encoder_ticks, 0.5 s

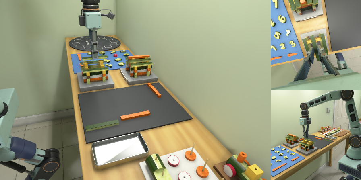R joints -7 13 18 97 -4 70 23, 450 164 148, 0 -1 -100, 3 -100 1, 16. Torso joints 255. Base. Camera 342 -629 448, 32 79 -53, 94 -35 5
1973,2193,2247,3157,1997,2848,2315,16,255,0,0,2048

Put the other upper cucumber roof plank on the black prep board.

2083,2221,2187,3161,2005,2813,2150,13,255,0,0,2048
